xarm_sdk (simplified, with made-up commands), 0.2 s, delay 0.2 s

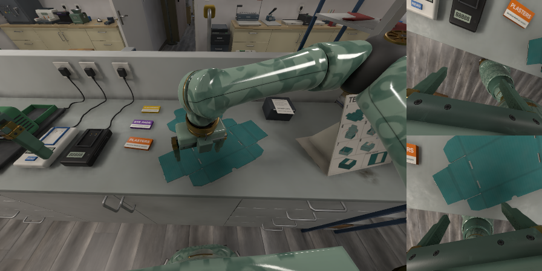R 385 -11 148, 10 8 -99, 22 -97 -5, 110. L 349 385 237, 0 0 -100, 0 -100 0, 110. Base. Head -5 49. Camera 155 -6 484, 66 -6 -75, -8 -100 0
right.set_servo_cartesian([384.6, -10.8, 148.0, -176.9, -6.7, 12.2])
right.set_gripper_position(850)
left.set_servo_cartesian([349.3, 384.8, 237.4, 179.9, 0.1, 0.1])
left.set_gripper_position(850)
base.move(0.0, 0.0, 0.0)
head.move(-4.8, 48.7)

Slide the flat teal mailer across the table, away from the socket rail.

right.set_servo_cartesian([435.2, -47.5, 110.1, -177.8, -17.1, 12.1])
left.set_servo_cartesian([349.2, 384.8, 237.1, 179.9, 0.2, 0.1])
head.move(-4.6, 48.7)
